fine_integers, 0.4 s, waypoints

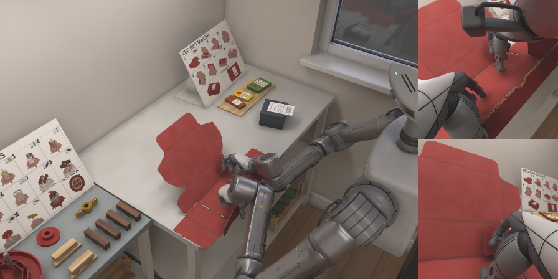R 642 -50 23, 39 24 -89, 85 -48 24, 23, tips 15 23 122, 17 77 123, 7 47 80, -11 43 72. L 523 65 20, -14 -15 -98, -95 31 9, 60, tips 11 -2 133, 17 -110 133, 7 -47 81, -11 -43 71. Base. Camera -31 1006 1257, 45 -62 -64, -81 -59 1
64224,-4997,2266,-25943,-16061,-7434,2323,1510,2266,12215,1704,7735,12285,657,4683,8015,-1114,4330,7168,52323,6494,2001,17352,-23721,537,5970,1078,-243,13309,1664,-10960,13290,658,-4706,8064,-1114,-4325,7088,0,0,0

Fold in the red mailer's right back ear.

63369,-5883,3198,-26022,-15891,-7356,2370,1473,2303,12206,1703,7841,12386,656,4687,8061,-1116,4329,7176,51978,6602,987,17216,-23441,-86,4381,1079,-351,13411,1646,-8686,13635,621,-4680,8043,-1115,-4325,7125,-3,4,1
